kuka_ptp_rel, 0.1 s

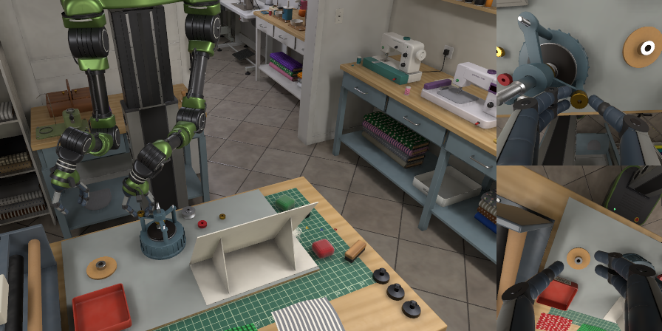R joints 21 3 121 -25 -92 -147, 451 -410 1085, -1 0 -100, -47 88 1, 45, tips 0 -32 145, 12 30 146, -12 30 146. L joints -41 25 77 33 -80 122, 476 -198 1001, 1 1 -100, -16 -99 -1, 25, tips 0 22 145, 12 -20 146, -12 -21 147. Torso joints 780. Base. Camera 1696 -336 1971, -76 35 -55, 42 91 0

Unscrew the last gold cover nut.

R: GRIP(45.2)
L: PTP_REL {A1 0.07, A2 2.70, A3 -4.42, A4 0.91, A5 -6.36, A6 -10.21}
L: GRIP(18.1)
L: SET_thumb({thumb_x 0.0, thumb_y -2.2, thumb_z 0.0})
L: SET_index({index_x 0.0, index_y 2.5, index_z 0.0})
L: SET_middle({middle_x 0.0, middle_y 2.7, middle_z 0.0})
